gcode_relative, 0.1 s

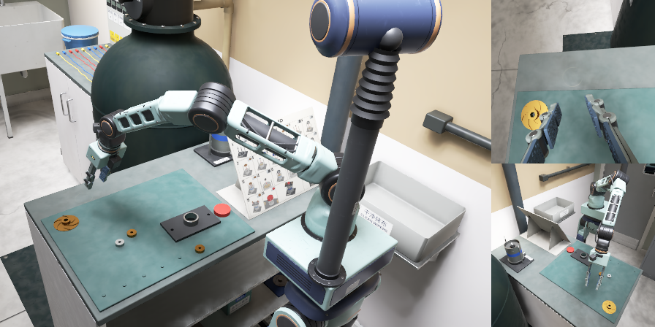R 678 364 132, 44 11 -89, 23 -97 0, 44. Base. Camera -459 779 974, 61 -57 -55, -64 -76 8

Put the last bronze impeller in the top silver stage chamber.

G91 G1 X-2.8 Y23.1 Z-6.2 A0.0 B-0.1 C2.0 S44.2
